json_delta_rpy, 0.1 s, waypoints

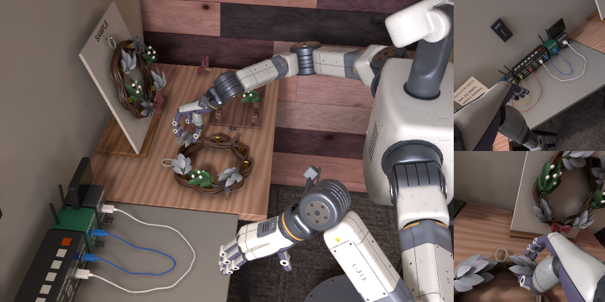R 633 -206 75, 13 23 -96, 91 -42 2, 37, tips 15 20 124, 23 72 125, 6 72 125, -10 43 56, -22 42 51. L 380 403 284, 0 0 -100, -100 0 0, 96, tips 15 12 123, 21 -106 124, 4 -106 125, -13 -107 122, -28 -104 102. Base. Camera 371 1054 1141, 8 -75 -66, -99 -12 1

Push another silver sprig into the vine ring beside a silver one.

{"right": {"position": {"x": -3.5, "y": -4.4, "z": -10.0}, "rotation": {"roll": -0.2, "pitch": 0.3, "yaw": 0.3}, "grip": 0.23, "thumb": {"thumb_x": 2.8, "thumb_y": 34.9, "thumb_z": -11.8}, "index": {"index_x": -1.8, "index_y": -18.6, "index_z": -4.9}, "middle": {"middle_x": -0.2, "middle_y": -16.3, "middle_z": -5.9}, "ring": {"ring_x": -0.2, "ring_y": 0.3, "ring_z": 0.7}, "little": {"little_x": 0.2, "little_y": 0.0, "little_z": 0.1}}, "left": {"position": {"x": 0.4, "y": -0.6, "z": -0.1}}, "base": {"forward": 0.0, "left": -0.1, "turn_left": 0.0}}
